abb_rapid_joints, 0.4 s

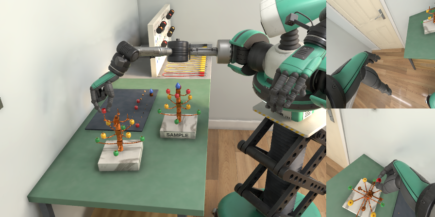R joints 102 36 -73 67 -120 76 -117, 721 -236 1043, 12 23 -97, 87 -48 0, 5, tips 16 32 124, 16 60 125, 7 45 63, -10 42 56, -22 42 51. L joints 104 69 -41 121 89 -111 47, 400 268 1187, 0 0 -100, -100 0 0, 96, tips 15 12 123, 21 -106 124, 4 -106 125, -13 -107 122, -28 -104 102. Torso joints 204. Base. Camera 996 698 1537, -43 -77 -47, -86 51 -6
T_ROB_R: MoveAbsJ [101.8,36.4,-73.4,66.6,-120.4,76.1,-117.1], vmax, fine, tool0;
T_ROB_R: g_MoveTo 4.7;
T_ROB_R: Set_thumb [15.6,32.4,124.4];
T_ROB_R: Set_index [16.3,59.6,125.2];
T_ROB_R: Set_middle [6.9,44.7,62.6];
T_ROB_R: Set_ring [-10.3,42.0,56.2];
T_ROB_R: Set_little [-21.9,41.9,51.0];
T_ROB_L: MoveAbsJ [104.1,69.0,-41.3,120.8,89.0,-110.8,46.7], vmax, fine, tool0;
T_ROB_L: g_MoveTo 96.0;
T_ROB_L: Set_thumb [15.1,12.0,123.1];
T_ROB_L: Set_index [21.1,-105.7,124.2];
T_ROB_L: Set_middle [4.0,-106.2,125.3];
T_ROB_L: Set_ring [-12.5,-106.9,121.5];
T_ROB_L: Set_little [-28.1,-104.4,102.2];
Set_torso [204.5];
Set_base [0.0,0.0,0.0];

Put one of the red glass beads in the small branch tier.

T_ROB_R: MoveAbsJ [101.5,35.7,-73.6,66.0,-120.8,75.4,-116.8], vmax, fine, tool0;
T_ROB_R: g_MoveTo 0.0;
T_ROB_R: Set_thumb [16.2,44.0,121.2];
T_ROB_R: Set_index [17.4,49.3,121.9];
T_ROB_R: Set_middle [6.8,44.2,62.8];
T_ROB_R: Set_ring [-10.1,41.8,56.3];
T_ROB_R: Set_little [-21.3,41.3,51.1];
Set_base [0.0,0.1,0.0];
